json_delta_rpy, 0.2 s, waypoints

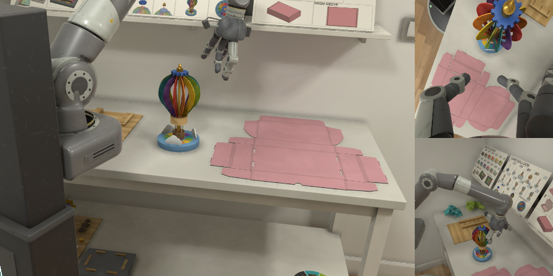R 662 -85 276, -13 12 -98, 68 73 0, 59, tips 0 -42 176, 30 125 157, 0 40 178, -30 125 156. Base. Camera -609 -752 666, 80 45 -41, 51 -86 5

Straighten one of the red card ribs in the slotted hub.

{"done": true}
